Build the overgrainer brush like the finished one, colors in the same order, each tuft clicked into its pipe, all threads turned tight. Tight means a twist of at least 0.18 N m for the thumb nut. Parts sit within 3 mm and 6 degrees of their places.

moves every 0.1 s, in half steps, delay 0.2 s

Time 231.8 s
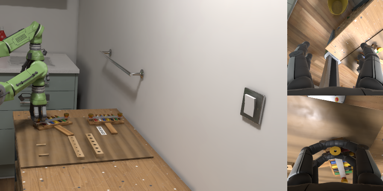C516 R389667672500600500469500595000t518496631i518503631m482505631r482496631e359615601 L366630742500600500590500456126t518574647i518426647m482426647r482574647e324588680

R500498498500614500500
R500500498502616500500m500485490
R500500498502608500500
R500498496500568500500
hold
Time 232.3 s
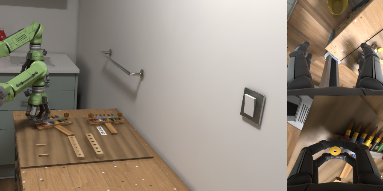C516 R389667672500600500569500572000t518496631i518503631m482505631r482496631e359617602 L366630742500600500590500456126t518574647i518426647m482426647r482574647e324588680

R498500498t500509494i500488491m500486491r500513491
Rt500507495i500490493m500488493r500511493
Ri500491493m500490493r500510493
Rt500502497i500496495m500494495r500505495
Rt500495499i500505498m500503498r500496498
Rt500490500i500511500m500510500r500490500
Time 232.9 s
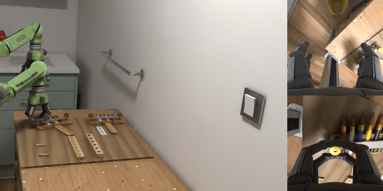C516 R389667672500600500576500565000t518496631i518503631m482505631r482496631e359617602 L366630742500600500590500456126t518574647i518426647m482426647r482574647e324588680

R498496498502490502500t500490502i500511501r500489501
R500496496502450500500t500493501i500510502m500509501r500490502
R500498496500406500500i500504500m500504500r500495500
R500498498500388500500i500501500m500501500r500499500
R500500498500384500500
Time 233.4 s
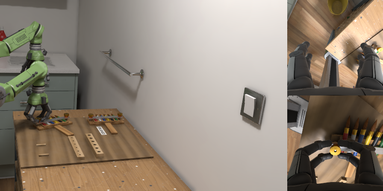C516 R389667672500600500547500588014t518485631i518515631m482515631r482484631e359616601 L366630742500600500590500456126t518574647i518426647m482426647r482574647e324588680

R500500498500384500500
R500498498500386500500
R498498498500384500500t500501500
R498498496500384500500
R498498496502384500500
